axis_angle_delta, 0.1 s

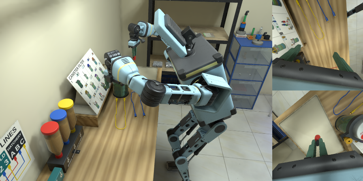R 385 -418 257, 0 0 -100, 53 85 0, 11. L 541 105 282, 0 0 -100, -73 69 0, 110. Base. Camera 510 1105 977, -7 -82 -57, -100 9 0

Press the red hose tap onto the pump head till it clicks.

right position: 3.4 3.6 1.7; rotation: 0.01 -0.02 -1.00 20.5; gripper: 0.0
left position: 0.0 0.0 0.0
base: 0.0 0.0 0.0
